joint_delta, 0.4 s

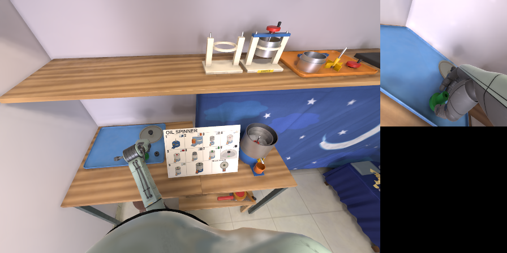R joints -1 12 100 -17 -75 25, 668 -31 845, 6 -3 -100, 91 -42 7, 38, tips 19 27 149, 30 85 150, 8 85 150, -13 48 79. Torso joints 648. Base. Head -30 47. Camera 99 -40 1628, 59 -34 -73, -50 -86 0

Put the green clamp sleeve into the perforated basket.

R500499498500503501488t500507500i501493500m500495500r500500501
